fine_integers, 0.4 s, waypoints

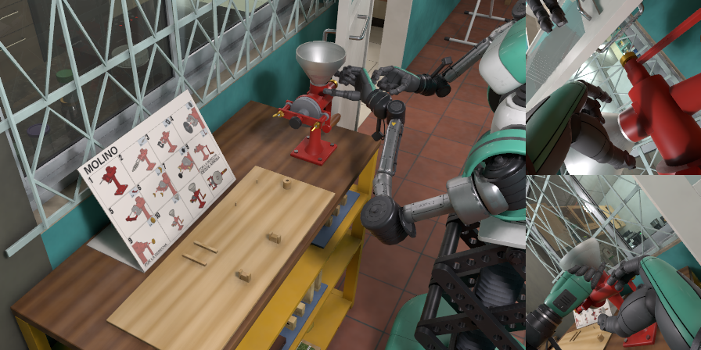R 428 -244 208, 26 96 -1, 91 -25 34, 46, tips 15 16 124, 24 77 125, 6 78 125, -10 40 66, -21 39 60. L 560 -121 254, 97 19 13, -18 98 -8, 62, tips 15 6 124, 15 -99 125, 6 -43 74, -9 -40 68, -21 -39 60. Base. Camera 140 1250 1024, 33 -71 -62, -91 -42 0
42833,-24448,20849,-12606,-13670,-16411,4609,1492,1625,12446,2381,7714,12536,646,7753,12529,-978,3996,6595,-2132,3940,5951,56000,-12120,25366,-1932,14239,917,6218,1517,597,12447,1467,-9936,12526,639,-4306,7364,-918,-3978,6819,-2134,-3873,5960,0,0,0

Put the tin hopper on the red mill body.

42817,-24454,20857,-12607,-13669,-16414,4635,1513,1567,12449,2380,7732,12537,648,7741,12528,-979,3997,6608,-2079,3867,5890,49431,-13493,24692,-1937,14240,925,6222,1525,616,12449,1475,-9937,12530,641,-4307,7375,-937,-4057,6659,-2123,-3868,5960,-1,-7,1
